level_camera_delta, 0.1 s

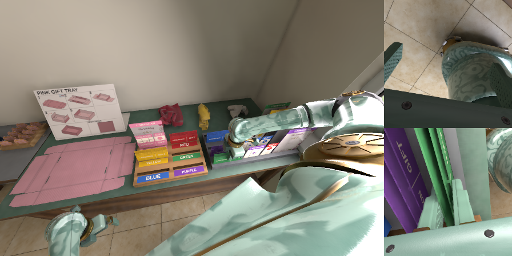R 186 574 326, 0 100 0, 18 0 -98, 13. L -383 699 35, 0 100 0, 85 0 53, 110. Base. Head -32 48. Camera 1434, 0 74 67, 100 0 0

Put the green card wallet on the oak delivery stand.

R500492500500500500497 B500500500
